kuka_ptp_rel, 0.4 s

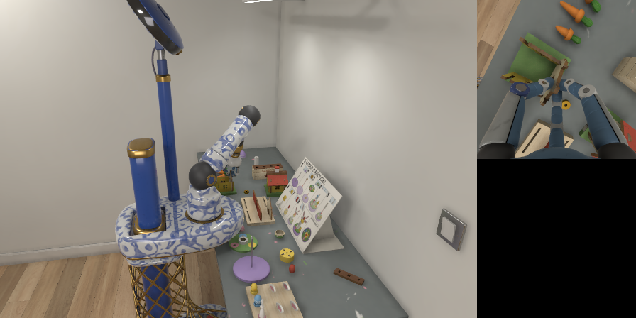R joints -32 53 43 99 -43 27 93, 268 517 102, -7 35 -93, 100 3 -6, 3, tips 0 -12 146, 5 5 146, -7 5 144. Torso joints 591. Base. Camera -54 -1261 953, 19 90 -39, 98 -20 -1

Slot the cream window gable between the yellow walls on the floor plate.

PTP_REL {A1 -0.13, A2 0.16, A3 -0.17, A4 -0.09, A5 -0.05, A6 -0.12, A7 0.01}
GRIP(4.6)
SET_thumb({thumb_x 0.0, thumb_y -13.2, thumb_z 5.9})
SET_index({index_x 10.5, index_y 9.0, index_z 6.3})
SET_middle({middle_x -10.7, middle_y 6.9, middle_z 5.7})
